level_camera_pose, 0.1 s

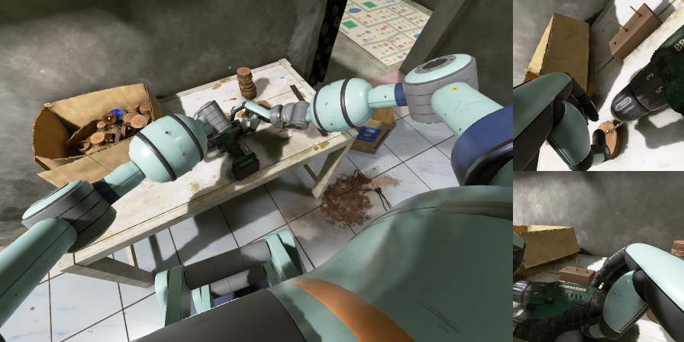R -66 559 515, -68 72 -13, -54 -38 75, 42, tips 16 14 124, 24 72 126, 6 70 125, -10 43 55. L -213 565 403, -27 92 -28, 72 0 -69, 6, tips 17 -32 106, 18 -62 108, 6 -44 75, -10 -40 66. Camera 596, 0 85 52, 100 0 0
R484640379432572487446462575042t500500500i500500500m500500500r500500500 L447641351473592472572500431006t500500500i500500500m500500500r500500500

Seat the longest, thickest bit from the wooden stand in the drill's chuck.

R484640379432572487445462575027t499527494i498487497m499485494r500499501 L447642351473592472572500431006r500500501
